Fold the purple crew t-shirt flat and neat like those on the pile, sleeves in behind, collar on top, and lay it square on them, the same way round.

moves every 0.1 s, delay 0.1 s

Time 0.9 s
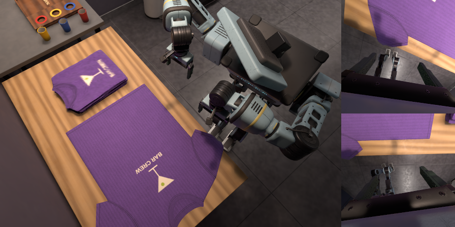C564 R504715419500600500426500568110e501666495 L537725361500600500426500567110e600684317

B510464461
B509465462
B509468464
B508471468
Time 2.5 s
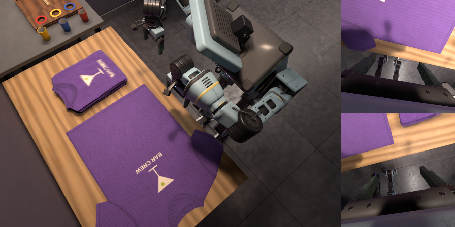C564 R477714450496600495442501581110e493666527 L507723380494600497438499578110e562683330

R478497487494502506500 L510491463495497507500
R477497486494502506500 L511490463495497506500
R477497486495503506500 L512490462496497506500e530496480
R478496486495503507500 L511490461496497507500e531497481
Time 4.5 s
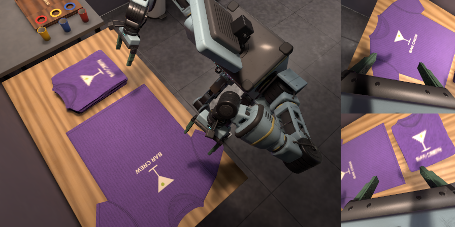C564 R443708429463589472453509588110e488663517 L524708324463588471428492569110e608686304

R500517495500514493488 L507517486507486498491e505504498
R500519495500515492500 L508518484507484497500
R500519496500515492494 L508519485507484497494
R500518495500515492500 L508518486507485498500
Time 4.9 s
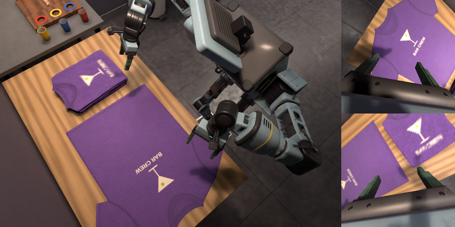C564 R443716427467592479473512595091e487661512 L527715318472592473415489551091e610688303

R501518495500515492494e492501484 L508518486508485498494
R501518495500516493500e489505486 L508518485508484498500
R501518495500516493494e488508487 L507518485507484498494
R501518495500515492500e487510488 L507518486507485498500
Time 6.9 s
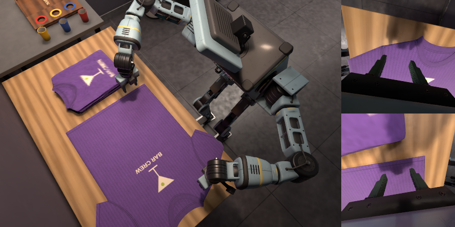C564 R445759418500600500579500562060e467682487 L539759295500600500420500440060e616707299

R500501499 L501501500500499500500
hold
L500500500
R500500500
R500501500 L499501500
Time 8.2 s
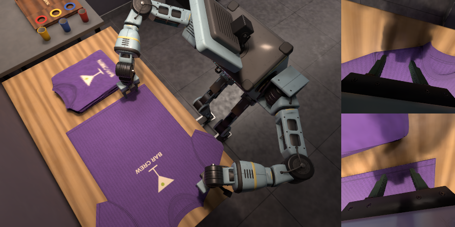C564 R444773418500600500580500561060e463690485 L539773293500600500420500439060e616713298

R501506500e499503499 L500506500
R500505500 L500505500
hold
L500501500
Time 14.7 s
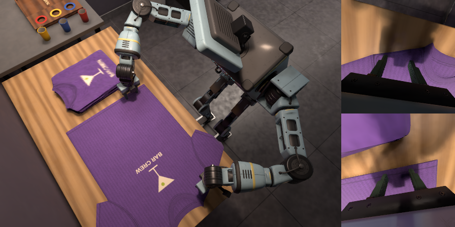C564 R444775417500600500580500561055e463691485 L539776293500600499420500439055e616714298

hold
R500505501500500500497
L501503500500500499500
hold
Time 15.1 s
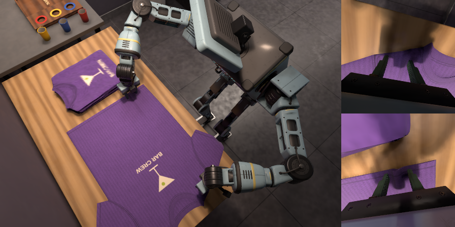C564 R444775417500600500580500561048e463691485 L539776293500600500420500439050e616714298

hold
L500503500
hold
R500505500500500499503
hold
R500505501500500500497
hold
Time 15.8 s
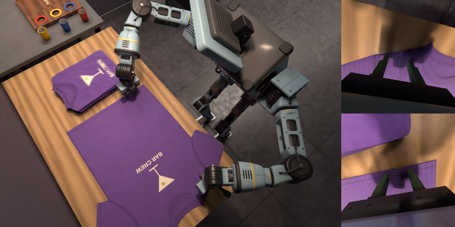C564 R444775417500600500580500561051e463691485 L539776293500600500420500439050e616714298

hold
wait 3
R500505501500500500503
hold
hold
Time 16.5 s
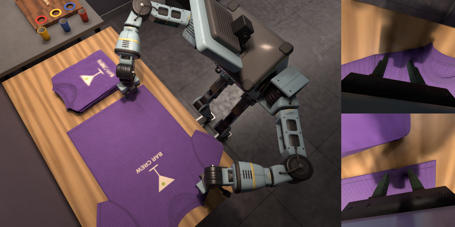C564 R444775417500600500579501561051e463691485 L539776293500600500420500439050e616714298

R500505501500500499497
hold
hold
hold
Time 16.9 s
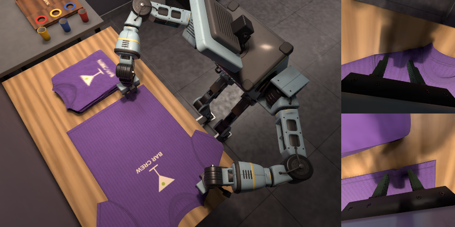C564 R444775417500600499579500561048e463691485 L539776293500600500420500439050e616714298

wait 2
R500505501501500500503
hold
R500505501500500500500
R500505501500500500497
hold
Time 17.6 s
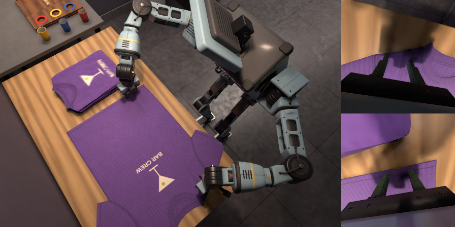C564 R444775417500600500579500561051e463691485 L539776293500600500420500439050e616714298

hold
hold
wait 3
R500505500500500500503
hold
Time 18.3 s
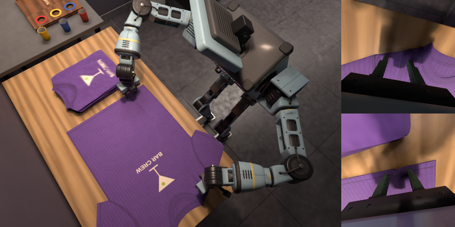C564 R444775417500600500579500561048e463691485 L539776293500600500420500439050e616714298

R500505501500500500497
hold
hold
hold
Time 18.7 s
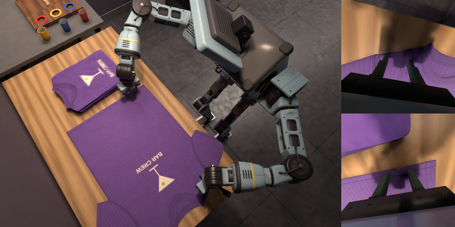C564 R444775417500600500579500561048e463691485 L539776293500600500420500439050e616714298

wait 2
R500505501500500499503
hold
R500505501500500500497
hold
R500505501500500500490
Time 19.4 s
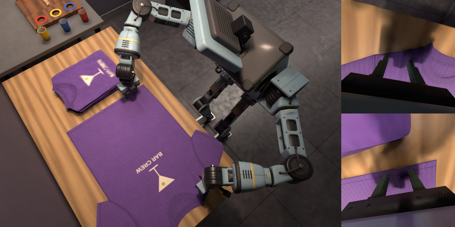C564 R444775417500600500579500561048e463691485 L539776293500600500420500439050e616714298

hold
R500505501500500500510
R500505501501500500505 L500503500500500499494
hold
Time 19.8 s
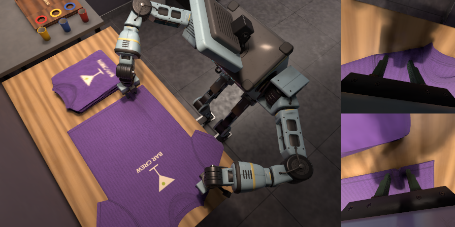C564 R444775417500600499579501561040e463691485 L539776293500600500420500439050e616714298

R500505500500500500497
hold
R500505501500500499497 L501503500500500500495
hold
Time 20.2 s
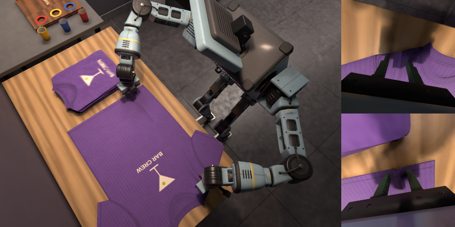C564 R444775417500600500579500561041e463691485 L539776293500600499420500439040e616714298

R500505501500500500497
hold
R500505501500500500497 L500503500501500499495
hold
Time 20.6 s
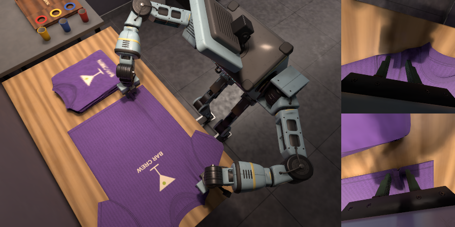C564 R444775417500600500579500561035e463691485 L539776293500600499420499439035e616714298

hold
hold
R500505500500500499495 L500503500500500499495
hold
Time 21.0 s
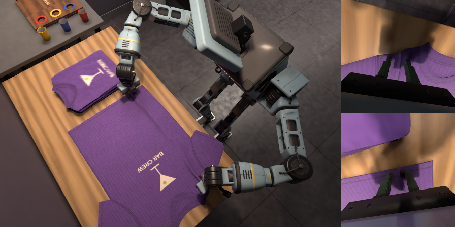C564 R444775417500600500579500561031e463691485 L539776293500600500420500439030e616714298

R500505501500500500497
L500503500500500500500
R500505501501500500497 L501503500500500500495
hold
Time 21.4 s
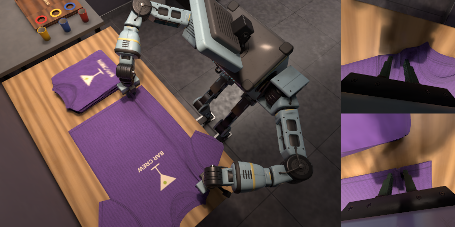C564 R444775417500600500579500561025e463691485 L539776293500600500420499439025e616714298

hold
hold
R500505501500500500494 L500503500500500499495
hold
hold
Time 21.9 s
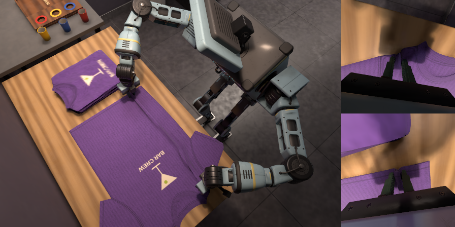C564 R444775417499600500579500561020e463691485 L539776293500600500420500439020e616714298

hold
R500505501500500499495 L500503500500500500494
hold
hold
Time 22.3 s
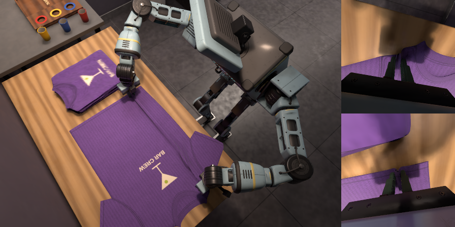C564 R444775417500600500579500561015e463691485 L539776293499600499420499439015e616714298

L501503500501500499500
R500505501500500500495 L501503500501500499495
hold
R500505501501500500497
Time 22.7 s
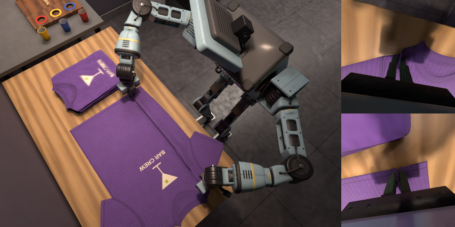C564 R444775417500600499579501561011e463691485 L539776293500600500420500439010e616714298

hold
R500505501500500499497 L500503500500500499497
hold
R500505501500501499504
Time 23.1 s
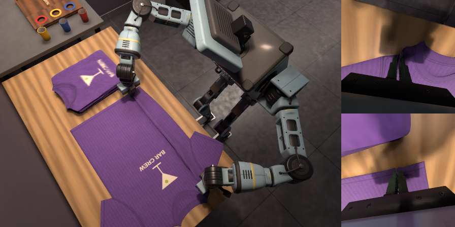C564 R444775417500600499579501561004e463691485 L539776293500600500420500439008e616714298

hold
R500505501501500500495
hold
hold
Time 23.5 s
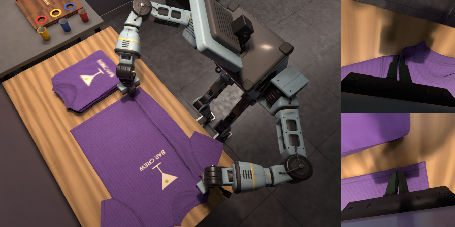C564 R444775417500600500579501561004e463691485 L539776293500600500420500439008e616714298

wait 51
R499500501 L499499499
R498495500 L498494498
R497491499 L498490498
R498487498 L498487499e498492500
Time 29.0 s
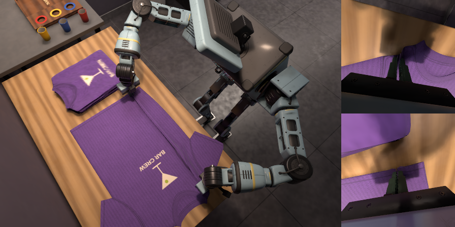C564 R443774417500600500579500561004e463691485 L539775293501600500420501439007e615714298

R498483498 L497483498e498490501
R497479498e502493501 L497479498
R495476496 L496477497e498489501
R496480499 L497479498e498490501
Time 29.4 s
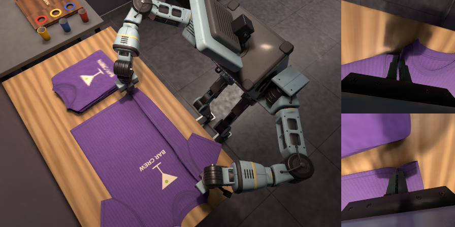C564 R442766416500600500579500561004e464688485 L537766292500600500421500439007e614710299

R496475497 L495474497
R497478498 L497478497
R496477497 L497477497
R497479498 L497479498
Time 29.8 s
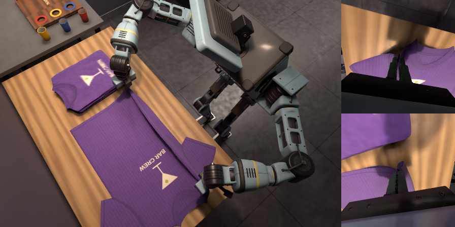C564 R441756415500600500579500561004e466684485 L536756291501600500420500439007e612705299

R498486499 L498486499
hold
L500500499
hold
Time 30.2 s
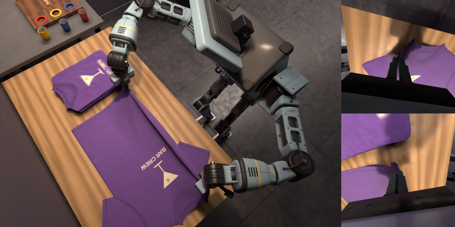C564 R440751415500600500579500561004e466682485 L535751290501600500420500439007e611704299

hold
hold
hold
hold
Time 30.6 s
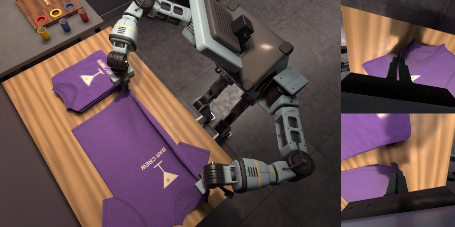C564 R440751415500600500579500561004e466682485 L535751290501600500420500439007e611704299

hold
R500500500
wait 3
R498486499499500502500 L499486499498500502500
R497472499497500504500 L498472498497500504500
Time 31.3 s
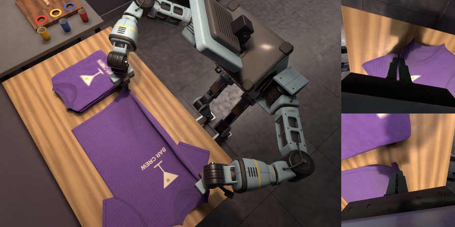C564 R440751415500600500579500561004e466682485 L535751290500600500420500439007e611704299

R497465499496500505500 L498465498497500505500
R497467499497500505500e505491506 L498467498497500505500
R497468498497500505500 L497467497496500505500
R496468498497500504500 L497468497496500504500e502485503
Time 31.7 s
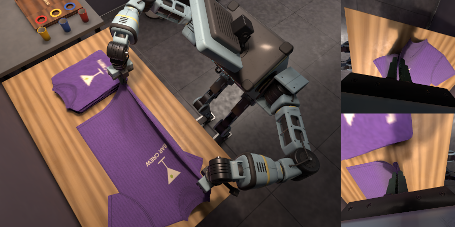C564 R438735414492599494579510561004e469677489 L534735289492600494421490440007e613699300

R497466498497500505500 L497467498496500504500
R497467498497500505500 L498467498496500505500
R497467498496500505500 L498467497497500505500
R496466498496500505500 L498466496497500505500
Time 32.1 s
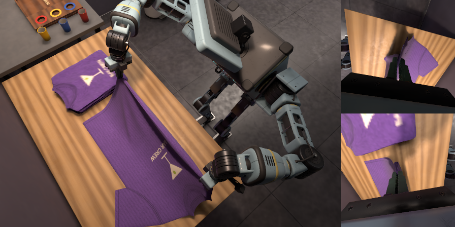C564 R437722413486598490578517560004e471672490 L533723288486598489422482440007e613694301

R496466499496500505500 L497467497496500504500
R497467499497500505500 L498467498496500504500
R499470500496500506500e506493505 L499470500496500505500
R502472501495501507500e506495510 L502471501495500507500
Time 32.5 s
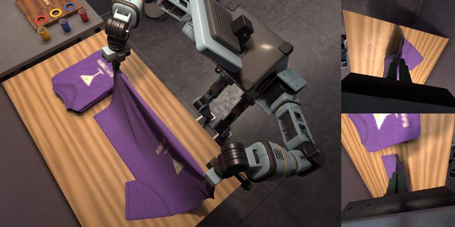C564 R436708413479597484576526559004e475668491 L532708287480597484423474442007e613689303

R503473503495501507500 L503473502494500507500
R503471503495500507500 L503472502495500507500e509489503
R503472502495500506500 L503473503495500507500
R502473502495500506500 L503473502495500507500
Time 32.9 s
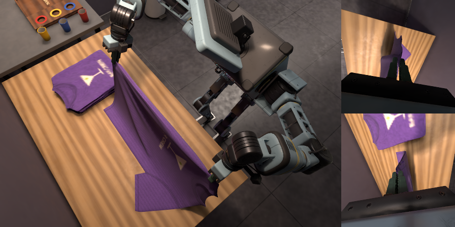C564 R438695414469592476573539556004e479664496 L533695288469592476427460444007e617684304

R503473502495500507500 L503473502495500506500
R503472502495500507500 L503472502495500506500
R503472503495500507500 L503472503495500507500
R503472503495500507500 L504472502495500507500
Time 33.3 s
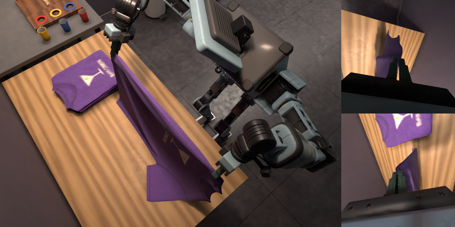C564 R439683415460586470569550552004e482661500 L535683289460586469431450448007e619682305

R503472502495500507500e506497507 L504473502495500507500
R503472502495500507500 L503472502495500507500
R503472502495500507500 L503472502495499506500
R503472503495500507500 L503472503494499506500e500495502
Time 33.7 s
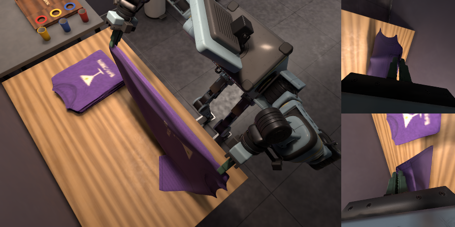C564 R440671416452580463563561548004e485659503 L536671290452580463437439452007e620679307

R504475504495500506500 L504476503495500506500e501498501
R505479504495500506500 L505480504496500505500
R505481504496500505500 L506481504496500505500
R506480504496500505500 L506480505496500505500
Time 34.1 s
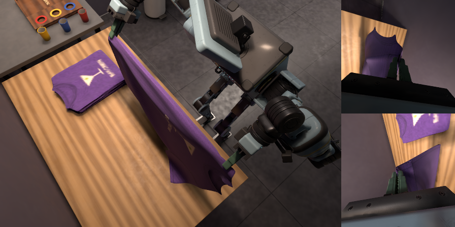C564 R442663417446573459558568544004e487658505 L538663292447574459441432455007e621678307

R506480504496500505500 L506480504496500505500e498500500
R506481504497500505500 L506481504496500505500
R505481505497500505500 L505482504497500505500
R505481505496500505500 L506480504496500505500
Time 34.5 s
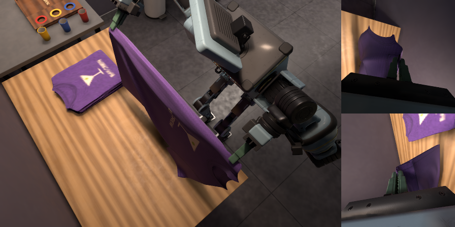C564 R444654419441567455553574541004e490656508 L540655294441567455446426460007e621677307

R506480505496500505500 L506480504496500505500
R506481504497500505500 L505481504496500505500
R504486502497500504500e501499502 L504486503e496499500
R502492501 L502492501499500502500e493501499
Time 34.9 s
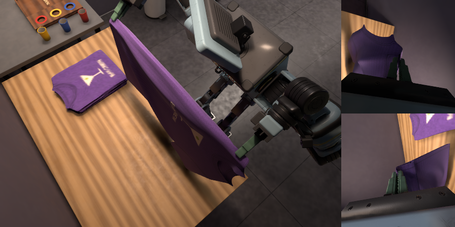C564 R447646421437560451548580536004e492655510 L543646296436560451452420464007e622675309

R500495501499500502500 L500495500499500501500
R500494501499500502500 L500494500
R501493501 L502493501499500502500
R501494501499500501500 L502495501499500502500
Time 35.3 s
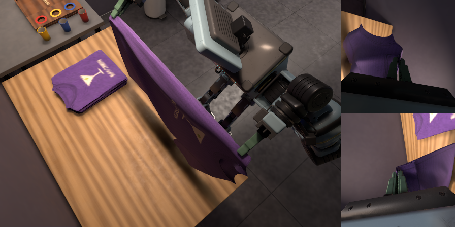C564 R447644421436558450546581536004e492655510 L543644296436559451453419465007e621675309

L501497500
R500499500
hold
hold
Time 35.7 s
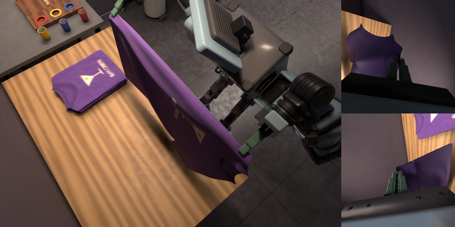C564 R447643421435558450546582535004e493655510 L543643296435558451454418465007e621675309

hold
hold
hold
hold
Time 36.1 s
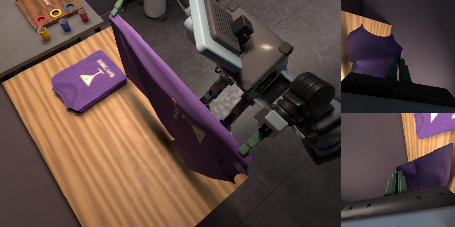C564 R447643421435558450546582535004e493655510 L543643296435558451454418465007e621675309

hold
hold
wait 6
R500500500 L500501500
R498505499 L498505498
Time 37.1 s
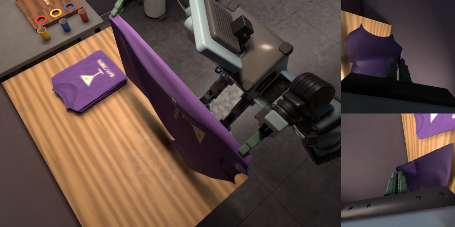C564 R447643421435558450546582535004e493655510 L543643296435558451454418465007e621675309

R495511498 L496510496
R493514497 L495513494
R492514496 L494514494
R490515494 L492515492
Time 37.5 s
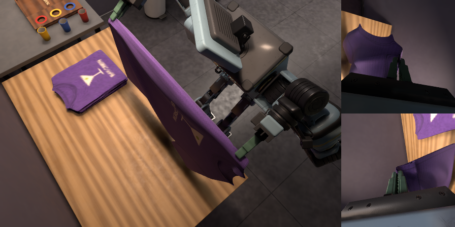C564 R445647420435558450546582535004e492656511 L541647294435558451454418465007e621677307

R488517491499500501500 L488518490
R486518489 L486519489499499500500
R485518489 L485518489
R485518489 L485517489499500501500
